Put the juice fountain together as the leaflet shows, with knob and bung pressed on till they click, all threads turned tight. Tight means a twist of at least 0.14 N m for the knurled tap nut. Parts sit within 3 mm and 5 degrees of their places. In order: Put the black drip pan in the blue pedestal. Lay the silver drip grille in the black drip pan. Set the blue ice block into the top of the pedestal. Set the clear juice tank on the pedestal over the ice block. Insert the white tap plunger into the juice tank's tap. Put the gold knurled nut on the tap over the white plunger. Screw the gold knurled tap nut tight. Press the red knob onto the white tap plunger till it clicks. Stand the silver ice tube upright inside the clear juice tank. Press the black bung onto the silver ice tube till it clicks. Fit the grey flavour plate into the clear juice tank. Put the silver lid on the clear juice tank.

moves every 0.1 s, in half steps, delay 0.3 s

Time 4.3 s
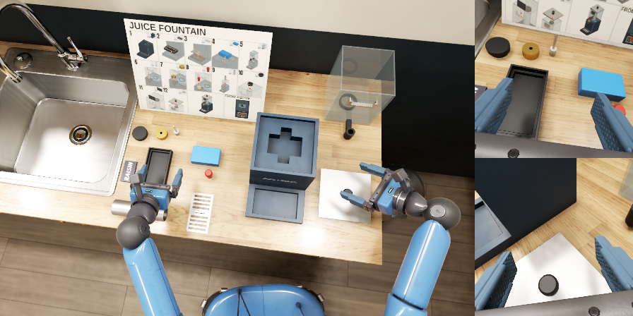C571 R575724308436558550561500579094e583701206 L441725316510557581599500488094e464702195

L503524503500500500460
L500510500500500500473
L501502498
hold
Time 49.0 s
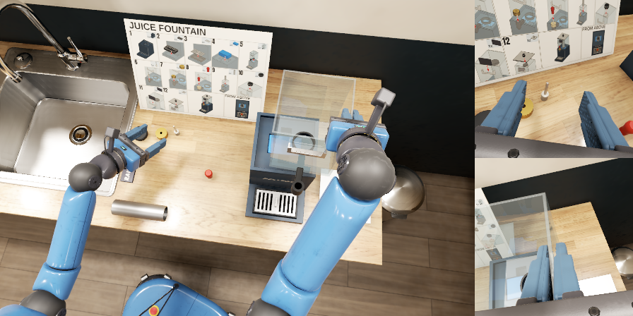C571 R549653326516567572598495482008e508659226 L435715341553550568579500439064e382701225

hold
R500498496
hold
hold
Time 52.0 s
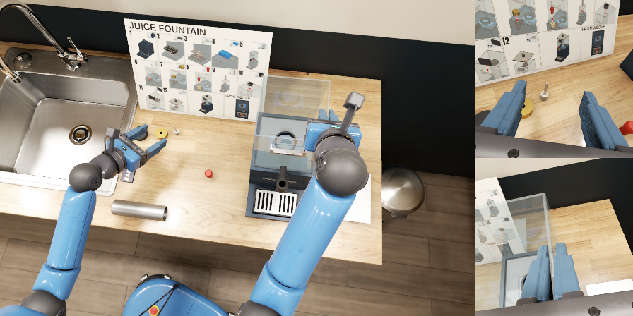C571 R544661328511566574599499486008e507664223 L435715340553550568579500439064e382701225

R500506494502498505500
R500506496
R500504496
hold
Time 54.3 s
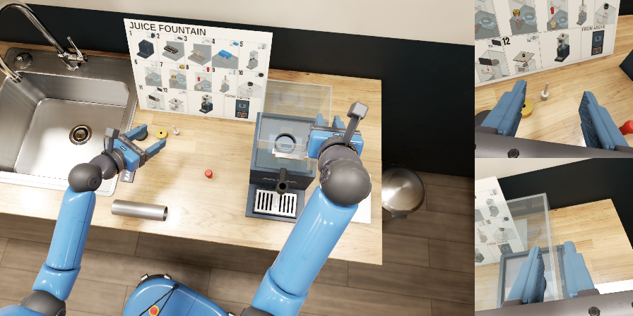C571 R545663327509564576599501487026e507666221 L435715340553550568579500439064e382701225

hold
hold
R502500501
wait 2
R500500500
hold
L500500500500500500464
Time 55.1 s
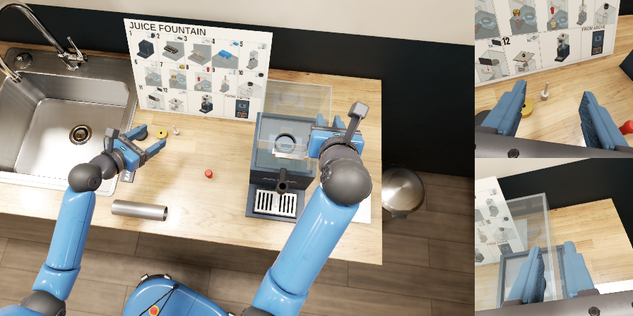C571 R546664327509564576599501487026e507666221 L435715340553550568579500439064e382701225

R498494499 L505508508
R496486499 L512518519
R496468499 L520530533
R497454497 L525538543
R497446480500496500500 L522536538
R493448455500492500500 L516526527
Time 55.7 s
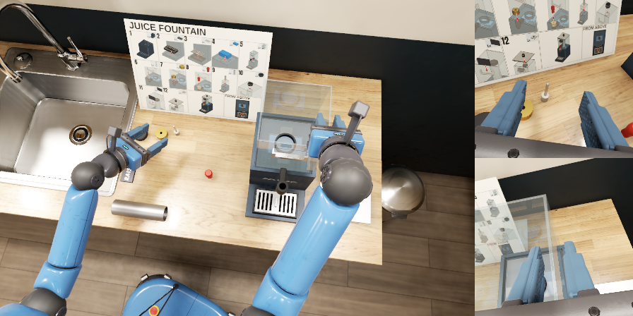C571 R545662327509564576599501487026e507666221 L436717342553550568579500439064e383701227

R491468422503488499500 L508512514
R487496397503484499500
R487532391502482501500
R488566395502482501500
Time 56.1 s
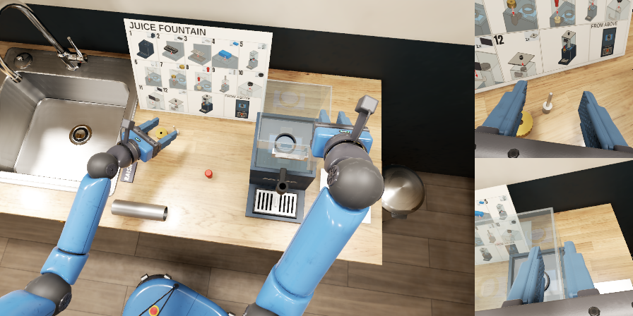C571 R544651320506564577600501491026e510666220 L441726351553550568579500439048e386699235

R490592407502484501500
R490606417502486501500
R489614426502486501500
R490616430502486501500
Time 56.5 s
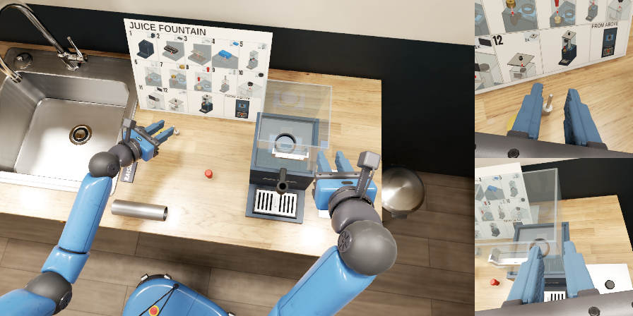C571 R541660297497562579600500503026e508682203 L441725351553550568579500439028e386699235

R491616433502486501500
R490616434502486501500
R488618436502484501500
R485616437502482501500
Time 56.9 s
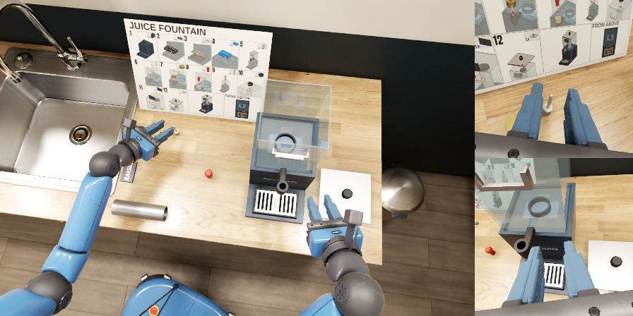C571 R540681283490561579599501512026e502692189 L441725351553550568579500439028e386699235

R482608440503480499500
R482594444503480499500
R484568456502484501500
R489540472502490501500
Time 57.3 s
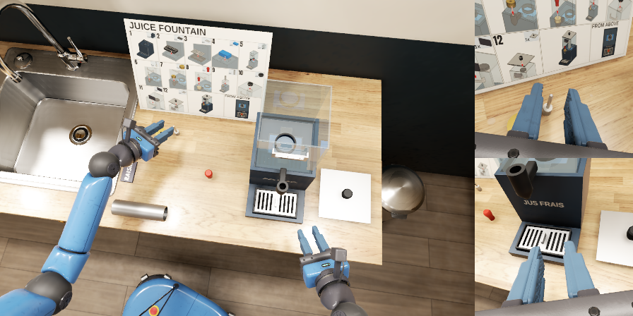C571 R537710267479559578597500526026e490700171 L441725351553550568579500439028e386699235

R496518488500494500500
R500504496
hold
hold
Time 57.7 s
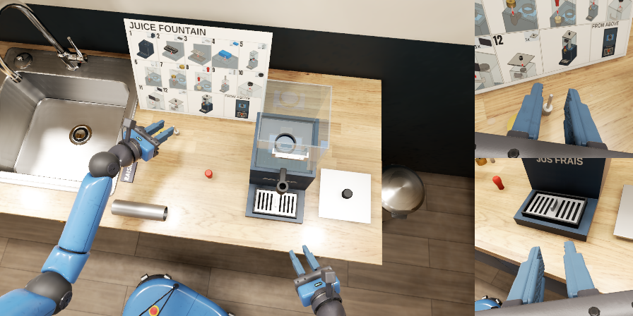C571 R534723259470557577593500536026e487701167 L441725351553550568579500439028e386699235

L504508506
L510516512
L516526519
L517532523500498500500
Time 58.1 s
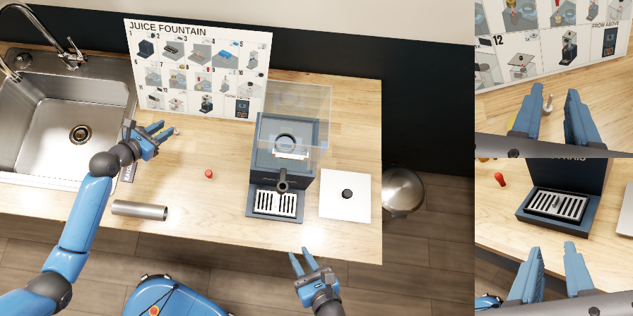C571 R534723259470557576593500537026e487701168 L441725351553550568579500439028e386699235

L515534518
L509532510
L503524503
L501516503
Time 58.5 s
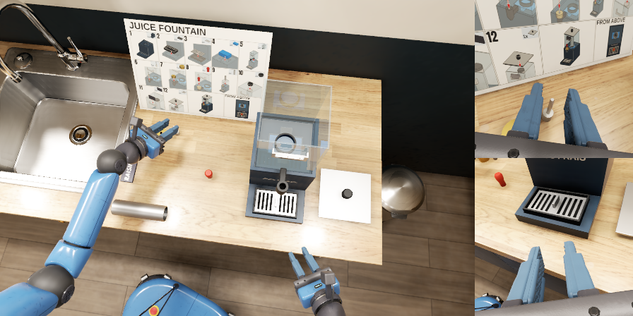C571 R534723259470558576593500537026e488701168 L445732356553550569579500439028e388696240

hold
hold
hold
L501500498502500501472
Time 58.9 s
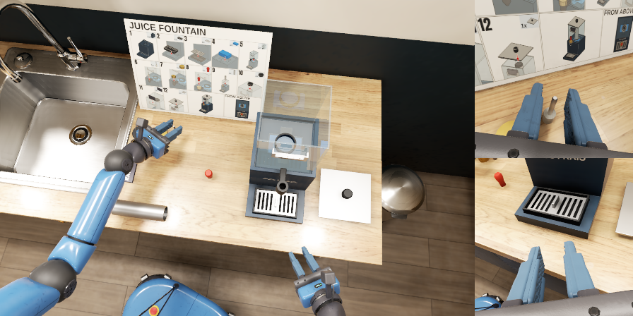C571 R534723259470558576593500537026e488701168 L445736357553550569580500439028e389696241

hold
L498500499500500500500
hold
hold
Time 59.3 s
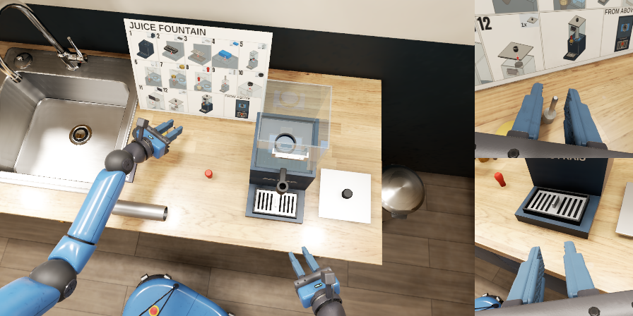C571 R534723259470558576593500537026e488701168 L446737357552550569579500439028e389696241

L500498500
hold
hold
hold
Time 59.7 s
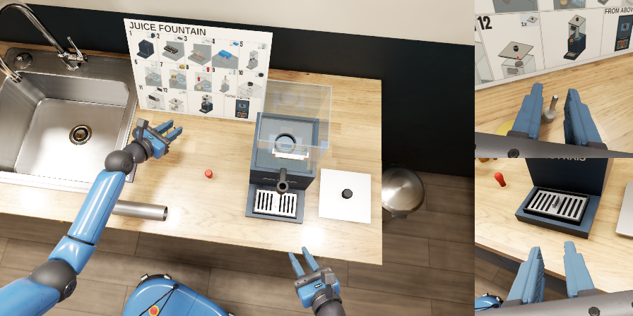C571 R534723259470558576593500537026e488701168 L445737357552550569580500439028e389696241

hold
L500496500
L500488500
L503474492500502500500
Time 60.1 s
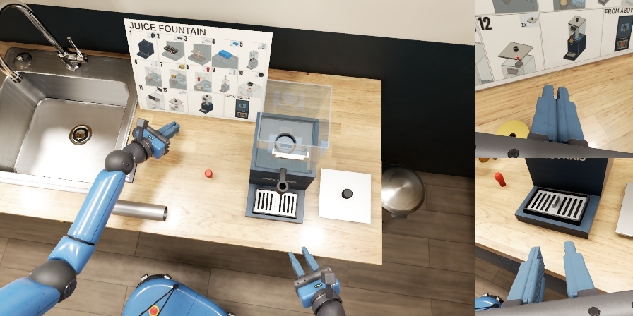C571 R534723259470558576593500537026e488701168 L445737357552550569580500439005e389696241

L510460480500506500500
L522444463500510500500
L536434443500516500500
L551430427500522500500
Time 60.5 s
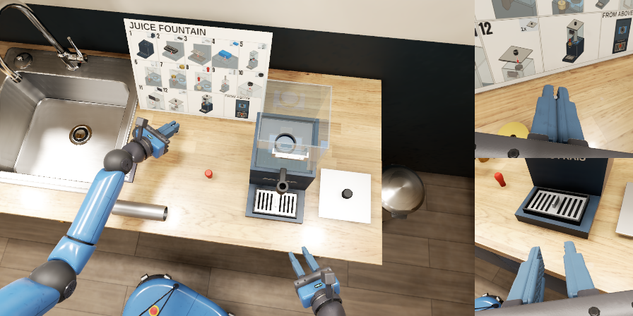C571 R534723259470558576593500537026e488701168 L446733356553550568579500438005e388697240

L562434419500526500500
R500500500 L574434416500528500500
L580436417500528500500
L583440420498530499500
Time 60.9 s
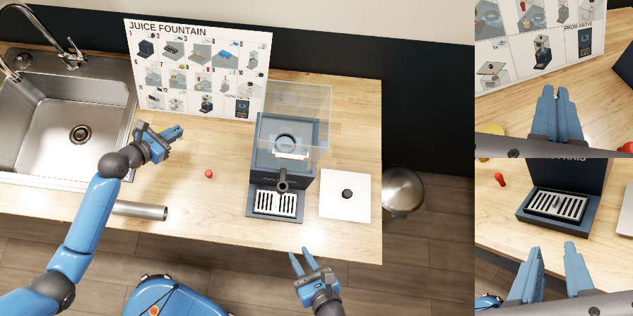C571 R534723259470558576593500537026e488701168 L455719343561550561570501429005e388699233

L585442421498530499500
L588442424501530498500
L592442425501530498500
L595442428498532499500
